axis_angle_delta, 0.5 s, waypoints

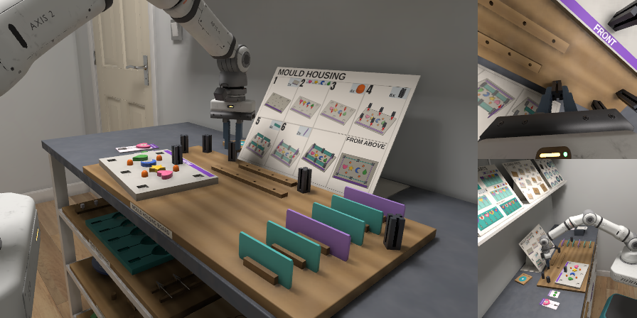R 630 356 65, 0 -1 -100, -76 65 0, 19. Camera 241 -497 305, 41 86 -29, 90 -43 2

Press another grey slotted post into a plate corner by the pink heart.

position: -4.1 -3.5 5.3; rotation: 0.01 -0.01 -1.00 13.2; gripper: 0.0
